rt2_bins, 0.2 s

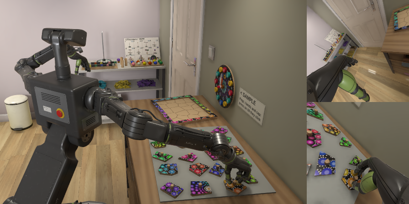R 101 -793 39, 0 0 -100, 76 -65 0, 25, tips 15 27 124, 24 67 125, 6 67 126, -10 40 67, -21 39 60. L 411 268 235, 0 0 -100, -100 0 0, 96, tips 15 12 123, 21 -106 124, 4 -106 125, -13 -107 122, -28 -104 102. Base. Camera -800 -935 748, 80 45 -40, 49 -87 0

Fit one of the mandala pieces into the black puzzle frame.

0 128 128 124 128 128 128 187 128 128 128 128 128 128 128 128 128 128 128 128 128 128 128 128 128 128 128 128 128 0 128 128 128 128 128 128 128 128 128 128 128 128 128 128 128 128 128 128
